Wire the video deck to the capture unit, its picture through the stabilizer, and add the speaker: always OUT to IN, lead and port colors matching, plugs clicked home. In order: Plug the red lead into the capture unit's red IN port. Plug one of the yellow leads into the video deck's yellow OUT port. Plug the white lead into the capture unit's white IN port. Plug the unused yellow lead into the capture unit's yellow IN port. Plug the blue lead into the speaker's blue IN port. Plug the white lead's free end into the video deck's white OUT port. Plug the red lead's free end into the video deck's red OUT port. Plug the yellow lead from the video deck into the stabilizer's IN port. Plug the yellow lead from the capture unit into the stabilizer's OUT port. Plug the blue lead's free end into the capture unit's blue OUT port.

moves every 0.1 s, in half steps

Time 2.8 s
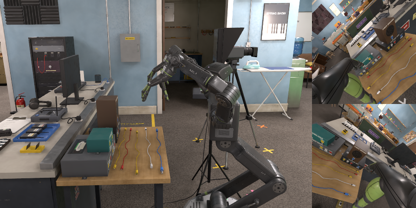C516 R502583671500600500401500515096t515488623i521606624m504606625r487607622l472604602e559562732 L498587584501600501599499486096t515512623i521394624m504394625r487393622l472396602e579574546

R501498503 L501498503
L502498501
L502500494502498501500
L506502483504496501500
L507504471506494502500
L510508463508492502500e519524479
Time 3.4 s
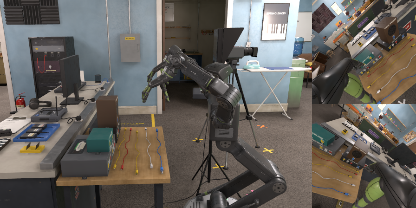C516 R502583672500600500401500515096t515488623i521606624m504606625r487607622l472604602e559562732 L498588580500600503599501489096t515512623i521394624m504394625r487393622l472396602e581577544

L510514455510490503500e524530476
L512520449511490504500e524542470
L511528447511490504500e521550467
L510536451514492502500e518562464
L505546458516494501500e513568466
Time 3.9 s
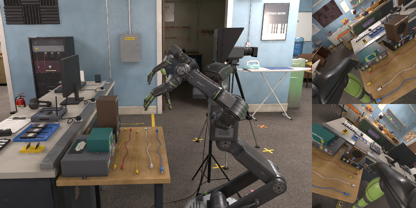C516 R502582671500600500401500515096t515488623i521606624m504606625r487607622l472604602e559562732 L501595567496599515600504498096t515512623i521394624m504394625r487393622l472396602e587589536

L500552466518494502500e506574468
L494556479518498502500e497578472
L489558496518502502500e487580477
L482560515517506499500e474580483
L474556534515510501500e461576490
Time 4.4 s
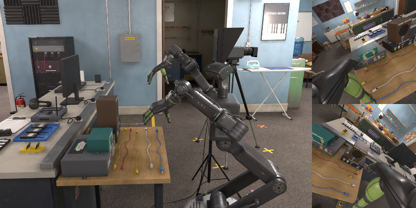C516 R502582671500600500401500515096t515488623i521606624m504606625r487607622l472604602e559563732 L499611564495594532600506499096t515512623i521394624m504394625r487393622l472396602e584610529

L471548550512514502500e451566495
L470538568510518503500e442560504
Re499500497 L470530581505520504500e434550510
L471520589503522505500e431538513
L475508597500522506500e428524521
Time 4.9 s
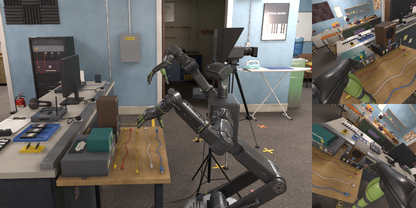C516 R502582672500600500401500515096t515488623i521606624m504606625r487607622l472604602e559563732 L490621583499592540598509482096t515512623i521394624m504394625r487393622l472396602e568626530

L480504599498522506500e434514523
L487500592494520506500e439504524
L493498580491516508500e445496526
L495500568490512505500e455490523
L497504554486508504500e465486518
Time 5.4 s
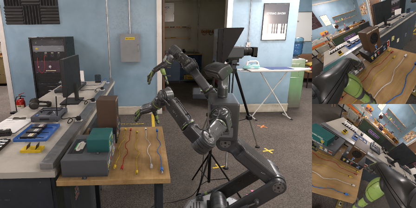C516 R502583672500600500401500515096t515488623i521606624m504606625r487607622l472604602e559562732 L487623606500594534593512465096t515512623i521394624m504394625r487393622l472396602e551627538

L497504541487504502500e470484515
L499502529489502503500e477488513
L500502521491502503500e484492510
Re500498500 L499500515493500502500e492490506
hold
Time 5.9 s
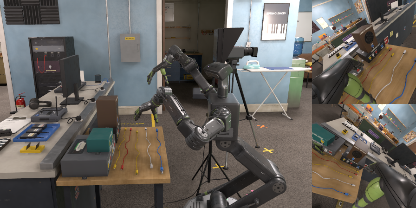C516 R502583671500600500401500515096t515488623i521606624m504606625r487607622l472604602e559562732 L486624613499597524592510461096t515512623i521394624m504394625r487393622l472396602e545623541

L501498503
hold
hold
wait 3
L505496504
hold
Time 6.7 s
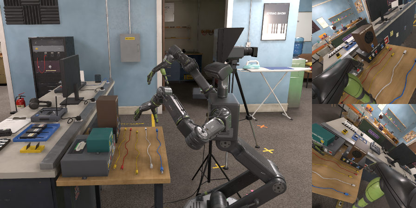C516 R502583672500600500401500515096t515488623i521606624m504606625r487607622l472604602e559562732 L486624613499597524592510462096t515512623i521394624m504394625r487393622l472396602e545623541

hold
L501496503
hold
hold
Lm500503500
Li498500500m500520498r500513502l500503502
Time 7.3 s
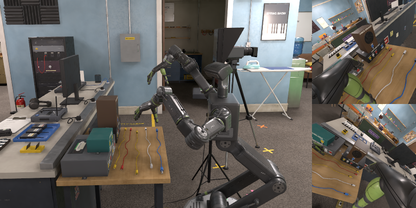C516 R502583672500600500401500515096t515488623i521606624m504606625r487607622l472604602e559562732 L486624613499597524592510462096t515512623i521394624m504395625r487393622l472396602e545623541

Li496500500m500547483r501546492l502524507
Li495500500m502554459r502560468l506556494
Lm502537455r502547450l507559464
Li498500500m502513470r502518457l504535454
Lr501503478l501506469
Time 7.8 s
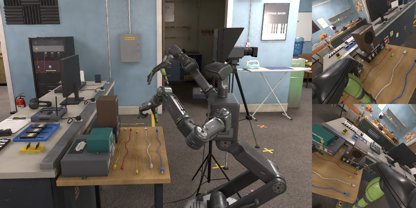C516 R502583672500600500401500515096t515488623i521606624m504606625r487607622l472604602e559562732 L486624613499597524592510462071t515512623i516396624m506456578r490460575l479462573e545623541

Lm500500496l500499487
Lt500498501i500502501r500500497
R498488508499500504500 L500500513503498499500t500488501i500511501
R491474516500500506500 L497504528505494497500i500512501
R482458528503500511500 L495508549506490496500t500488501i500512498
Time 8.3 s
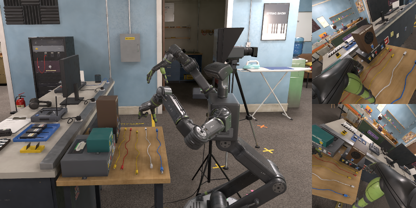C516 R500580673498600500401498514096t515488623i521606624m504606625r487607622l472604602e559562732 L485624616500597525593510464058t515503625i515405625m506456574r490460566l479461560e544623542

R476446536501500515500 L492510563508486496500i500512488
R469434545503500518500 L489514574512482495500t500496497i501513483
R466428548502500520500 L485516584515480494500t500494492i501510486
R464424547503500522500 L484518587515480492500t500489485i501510494
R464426547503500522500 L484518587513480492500t501490485i501510499
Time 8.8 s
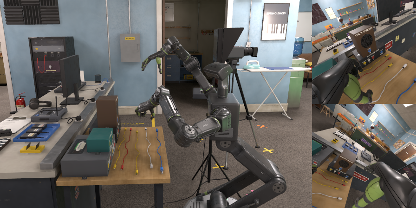C516 R492565683484599502402484514096t515488623i521606624m504606625r487607622l472604602e562560732 L482628634500594534597508478037t516492620i516423608m506456574r490460566l479461560e532625553

R467432544502500520500 L484518587515478494500t501490490i501505500e452500556
R472440539503500518500 L486516588515478494500t501490496i501505500
R479450531501500515500 L489514579513482494500t501490498
R484460524503500511500 L490512570512484495500t500498498i500504498r500500499l500499499
R491476516502500507500 L490512558509486497500t500504500i500501500r500500499
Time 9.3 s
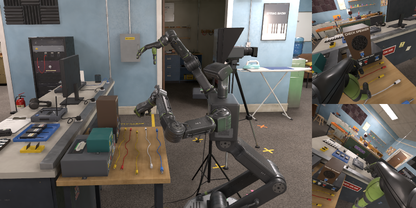C516 R483548693468595504406468514096t515488623i521606624m504606625r487607622l472604602e563559729 L478633657499589546600502497016t517475607i518433608m506456574r490460566l479461560e521626569

R498490506 L493510548508488496500t500499500r500500501
L496504530505492497500r500500501
Lt500495500
L502498501t501494498i501507497r500500499
Lt500501500i500501500
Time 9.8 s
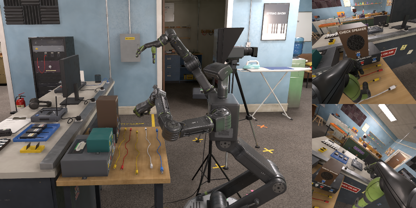C516 R482547695467594505407466513096t515488623i521606624m504606625r487607622l472604602e563559729 L476635666498587550600500505012t517473606i518435607m506456574r490460566l478461559e518627575

Lt500501500
Lt500500501i499497501
hold
R503496503
hold
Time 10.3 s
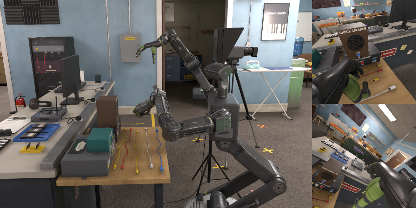C516 R482546695467594505407466513096t515488623i521606624m504606625r487607622l472604602e563559729 L476635666498587550600500505012t517472606i517434608m506456574r490460566l478461559e518627575

hold
R504498499
B500494497
B500480492
B500465486
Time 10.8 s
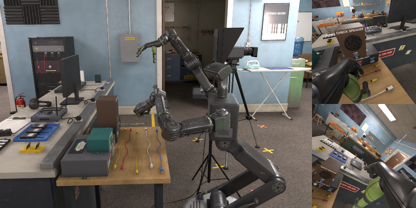C516 R483546699467594507407466514096t515488623i521606624m504606625r487607622l472604602e564559733 L476635671498586551600500504012t517472606i517434608m506456574r490460566l478461559e517627579

B499456483
B499457483
B500468487
R502498482 B500486494
hold
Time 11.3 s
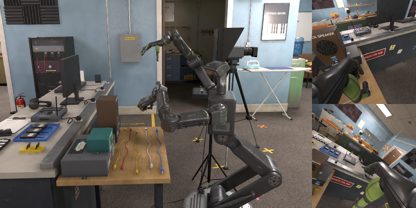C516 R488546726467594506408466519096t515488623i521606624m504606625r487607622l472604602e571559753 L481635697500587549600500499012t517472606i517434608m506456574r490460566l478461559e516627602

hold
hold
hold
R506498519497500501500
R504498508
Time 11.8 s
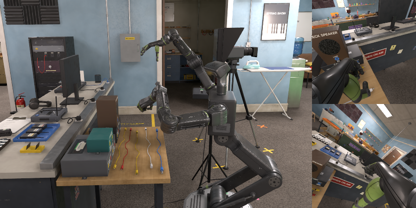C516 R488546724467594507408466519096t515488623i521606624m504606625r487607622l472604602e571559753 L480635695501587550600500499012t517472606i517434608m506456574r490460566l478461559e516627601

hold
hold
hold
L487504500t500497500i500503500
L470512501t500494498i501505498m500500499
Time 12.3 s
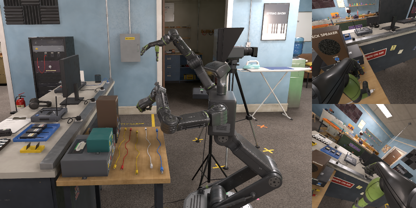C516 R488546723467594507408466519096t515488623i521606624m504606625r487607622l472604602e571559752 L478636694501587550600500499009t517470606i518436608m506456574r490460566l478461559e516627601

L458526501t500498500i500502500m500500501
L454540500t501493497i501507497m500500499r500500499l501500499
L449554500t500501501i500500501m500500501r500500501l501500500
L446564499t501496498i501505498m500500499r500500499l500500499
L450568498t499503502i499497502m500500501r500500501l500500501
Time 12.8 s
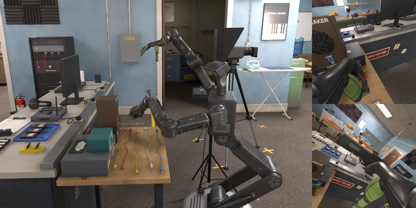C516 R488546723467594507408466519096t515488623i521606624m504606625r487607622l472604602e571559752 L464650694501587550600499499001t518465605i519441606m506457573r490460565l479460559e516634603

L454566498
L463556498e503524505
L471548499t500502500i500499500e500514506
L479538501
L485528501
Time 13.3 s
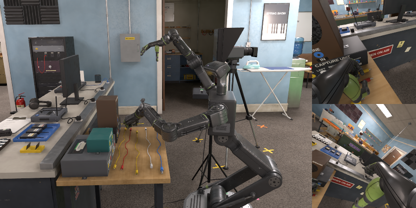C516 R488546723467594507408466519096t515488623i521606624m504606625r487607622l472604602e571559752 L455664694501587550600500499007t517469606i518437608m506457574r490460566l479461560e517640604

L492516499
L498508499
hold
L502498501500498500500
hold
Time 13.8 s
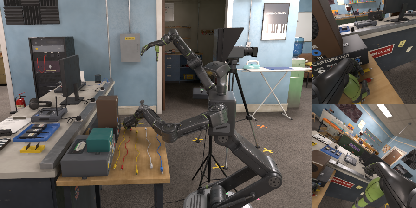C516 R488546723467594507408466519096t515488623i521606624m504606625r487607622l472604602e571559752 L454666694500587550600500500007t517469606i518437608m506457574r490460566l479461560e517642604

hold
L504510501
L505522504499498502500
L505526504
L504518501
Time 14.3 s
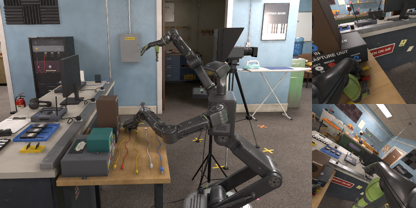C516 R488546723467594507408466519096t515488623i521606624m504606625r487607622l472604602e571559752 L454671695499587550600500501007t517469606i518437608m506457574r490460566l479461560e518644605

L502514501
L500512500
L502506501
hold
hold
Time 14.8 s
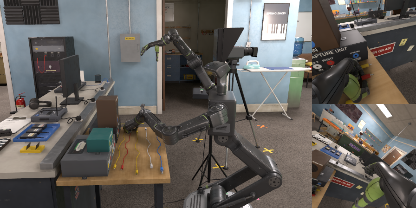C516 R488546723467594507408466519096t515488623i521606624m504606625r487607622l472604602e571559752 L454673694499587550600500501007t517469606i518437608m506457574r490460566l479461560e518645604

hold
hold
L502502501
L502504501t500500501
hold
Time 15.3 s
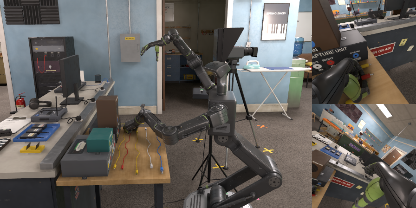C516 R488546723466594507408466519096t515488623i521606624m504606625r487607622l472604602e571559752 L454673694499587550600501501007t518469606i518438608m506457574r490460566l479461560e518645604

hold
hold
hold
Lt499496500i500505500
hold
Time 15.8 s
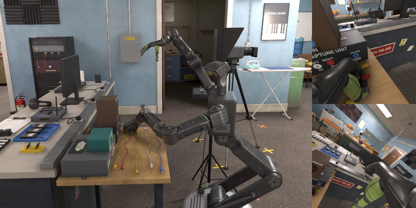C516 R488546723467594507408466519096t515488623i521606624m504606625r487607622l472604602e571559752 L454673694499587550600500501004t518467606i518440608m506457574r490460566l479461560e518645604

Li501505500
Lt500499499i501502499
Lt501488493i502513492m500500498r500500498l500500498
Lt503477486i505521485m500500497r500500497
L502500501t504473481i506524481m500500497r500500497l501500497
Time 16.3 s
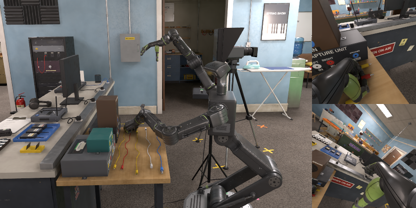C516 R488546723467594507408466519096t515488623i521606624m504606625r487607622l472604602e571559752 L454674694499587550600500501000t518464605i519443607m506457572r490460564l479460558e518646605

L502490501m500500497r500500497
L504480499500496500500i506525481m500500497r500500497l501499498
L509470499500486500500t503477484i505523484m500500497r500500497l500500498
L513468498500476500500t502481487i504520487m500500497r500500497l500500498
L516470497500468500500t501485491i503516490m500500497r500500497l500500498
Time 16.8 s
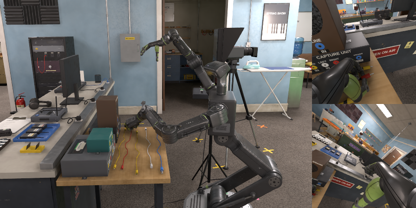C516 R488546723467594507408466519096t515488623i521606624m504606625r487607622l472604602e571559752 L456668694493587550599500514000t518463606i519443607m506457567r490460560l479460554e517644605

L518474491498464499500t501489493i503513493m500500497r500499497l500499498
L516474488498464499500t501487492i502514492m500500497r500499497l500499498e491482514
L515476486498464499500t502484490i504516490l500499498
L514478482501464498500t502483489i504517489m500499498r499499499
L513482479501464498500t502484490i503516490l500499499
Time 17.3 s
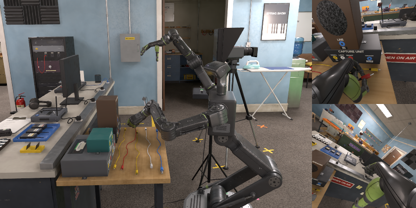C516 R488546723467594507408466519096t515488623i521606624m504606625r487607622l472604602e571559752 L459662689477587544588499547000t518464606i519443607m506456563r490459556l478459551e516641609

L510484476498462499500t502486492i503513492m500499499r500498499l500499499
L510488476498464499500t501487493
L506490475498464499500t501488493i502512493
L504492474498462499500
L502494473498462499500
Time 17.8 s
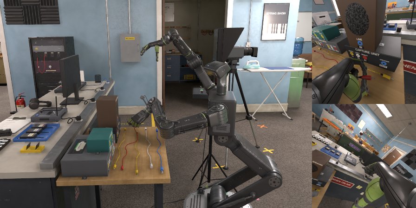C516 R488546723467594507408466519096t515488623i521606624m504606625r487607622l472604602e571559752 L459660682464588532567500575000t516464606i527445607m506455562r490457556l478458550e514640614

L500496473501464498500e495494522
L497500472501464498500t505487492e496494520
L493502475498464499500e495490522
L490506478498464499500e493474521
L488508479498464499500e492456518
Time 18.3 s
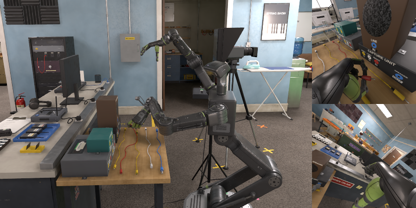C516 R488546723467594507408466519096t515488623i521606624m504606625r487607622l472604602e571559753 L457661674456588518537500593000t516464606i527445606m506455562r490457556l478458550e513637619

L485508482500462500500t506487492i494511493e492452525
Re499504496 L482510486500462500500t507486491i495512492e494458532
L478512489501464498500t507487492i496512493e493466540
Re497504495 L478512491499466497500i499512493e498482546
L478508495498472499500i502510494e499492548
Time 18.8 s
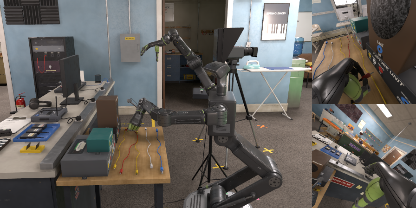C516 R488546723467594507408466519096t515488623i521606624m504606625r487607622l472604602e571560752 L451664670454589502504500600000t521465605i519443607m506455562r490457556l478458550e511627628

L484508499500482500500t501487493e502504534
L492506499500492500500e500506519
L498500499i499513492
L501498498
hold
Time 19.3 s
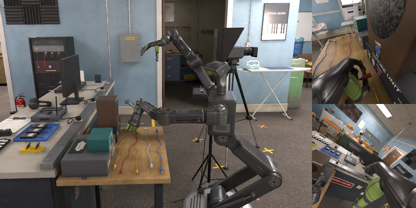C516 R488546723467594507408466519096t515488623i521606624m504606625r487607622l472604602e571559753 L449666670454589499498500600001t521465606i524443608m506455562r490457556l478458550e512627633

Li497513491
hold
hold
hold
Li500512493
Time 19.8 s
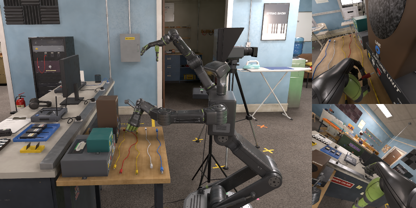C516 R488546723467594507408466519096t515488623i521606624m504606625r487607622l472604602e571559753 L448666670454589499498500600000t521465605i521443607m506455562r490457556l478458550e512627633

L506496502
L523492506e498482493
L537488508502502501500i502511494e499466485
Re499500497 L535488507502516501500t501486493i502512493e499470470
L529490509500530500500t501483491i503515491
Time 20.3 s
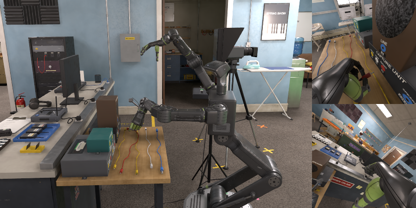C516 R488546723467594507408466519096t515488623i521606624m504606625r487607622l472604602e571559753 L455664672453588503506500600000t521464606i523443608m506455562r490457556l478458550e511622629

L522492509500536500500t502480488i503519487
L517490512502538501500t502478485i500522483
L516492516500538500500t503479486i504520485
L513492517500538500500t502483490i504516490m500499499r499499499
L511492518502536501500t501487493i503512493
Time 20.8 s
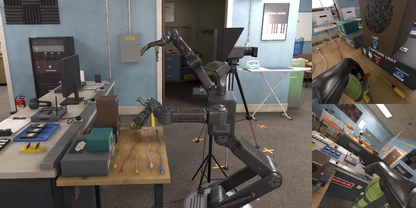C516 R488546723467594507408466519096t515488623i521606624m504606625r487607622l472604602e571559752 L459663676457588520541499591000t522464605i518443608m506455562r490457555l478458550e512621618

L510492520502538501500t500488493i502511493e505490472
L508492520501538503500
L506494519501538503500
L503496522500538500500
L501498521500538500500
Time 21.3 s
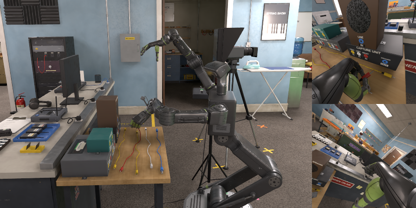C516 R488546723467594507408466519096t515488623i521606624m504606625r487607622l472604602e571559752 L461662682467588534571499571000t521464605i518443608m506454561r490457555l478458550e514620610

L500498521502536501500t500488494i503512493m500501501r500500501
L499498523502536501500e507498479
Re498500499 L497498522501538503500
L496500520501538503500
L492500518502538501500t500487493i503513492
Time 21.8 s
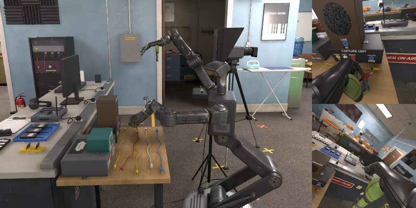C516 R488546723466594507408466519096t515488623i521606624m504606625r487607622l472604602e571559752 L460662688480587545591499542000t521464606i518443608m506455562r490457556l478458550e516620604

L491506520500538500500
L490504518501538503500
L489506515501536503500
L487508515502536501500t500485491i503515490
L486512512502534501500t500488494i503512493
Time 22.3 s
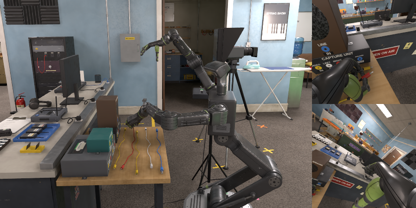C516 R488546723467594507408466519096t515488623i521606624m504606625r487607622l472604602e571559753 L457665693497586550600499508000t521464606i519443608m506455562r490457556l478458550e516623601

L482516509499522502500t500487493i503514492
L481520506t500488493i503513492
L491520503i503512492
L499518502
L502516501
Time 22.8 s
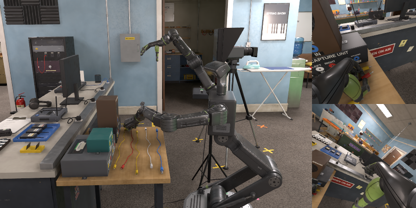C516 R488546723467594507408466519096t515488623i521606624m504606625r487607622l472604602e571559753 L454670694499587550600500501000t521464605i518443608m506455562r490457556l478458550e516626602

L502514501
L502510501
L502508501
L502506501
L502504501
